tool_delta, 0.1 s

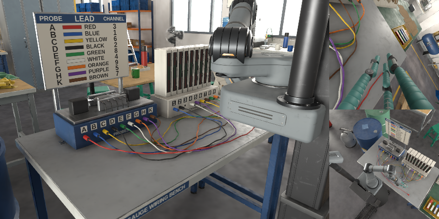R 412 387 1187, 44 59 67, 33 -81 49, 27. Base. Camera 480, 0 33 94, 100 0 0

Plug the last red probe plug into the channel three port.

R461493517499484511500
